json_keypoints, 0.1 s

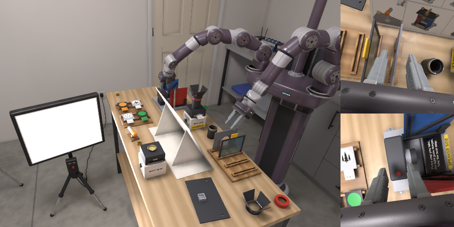R 495 -548 156, -12 -42 -90, -96 27 0, 36. L 487 1 163, 56 -15 -82, -26 -96 -1, 36. Base. Camera 1326 563 810, -53 -66 -53, -79 61 4
{"right": {"points": [509.3, -498.0, 264.0, 522.5, -555.9, 156.0, 468.1, -540.7, 155.9]}, "left": {"points": [419.8, 18.7, 260.7, 479.2, -26.1, 162.4, 494.0, 28.0, 162.7]}, "base": [0.0, 0.0, 0.000]}

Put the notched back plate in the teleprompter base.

{"right": {"points": [509.1, -498.0, 264.0, 522.2, -555.9, 156.0, 467.8, -540.6, 155.9]}, "left": {"points": [429.3, 15.5, 243.6, 489.0, -29.4, 145.5, 503.8, 24.7, 145.8]}, "base": [0.1, 0.1, 0.000]}
